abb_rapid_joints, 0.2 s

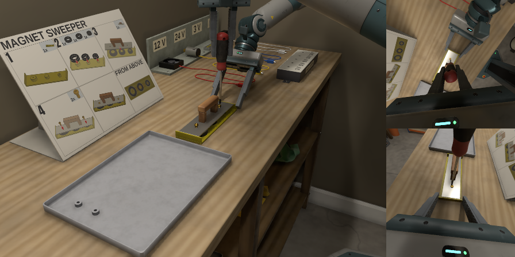R joints 93 52 -109 115 -75 33 -29, 569 -106 22, 13 69 -71, 98 -19 0, 75. L joints 115 7 -101 87 115 -84 11, 575 -63 187, -1 0 -100, -91 -42 1, 32. Torso joints 627. Camera 338 875 473, 28 -83 -48, -95 -32 0
T_ROB_R: MoveAbsJ [93.4,52.2,-108.7,115.4,-74.6,32.5,-28.9], vmax, fine, tool0;
T_ROB_R: g_MoveTo 75.2;
T_ROB_L: MoveAbsJ [114.8,6.9,-100.9,86.6,115.2,-84.4,11.0], vmax, fine, tool0;
T_ROB_L: g_MoveTo 32.4;
Set_torso [627.3];

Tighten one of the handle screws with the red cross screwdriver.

T_ROB_R: g_MoveTo 65.2;
T_ROB_L: MoveAbsJ [118.6,6.0,-106.5,86.5,119.8,-79.9,48.0], vmax, fine, tool0;
T_ROB_L: g_MoveTo 0.6;
